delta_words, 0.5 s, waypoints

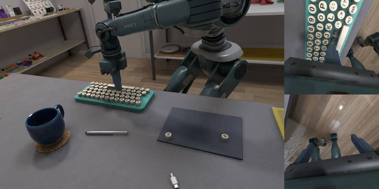R -156 198 984, 0 100 0, -41 0 91, 110. L -127 343 637, 0 100 0, 37 0 93, 0. Base. Camera 385, -5 52 85, 99 10 0

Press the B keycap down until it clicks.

R right 0 L right 1 down 5 away 1 tipaway 0 open 1 B500500500
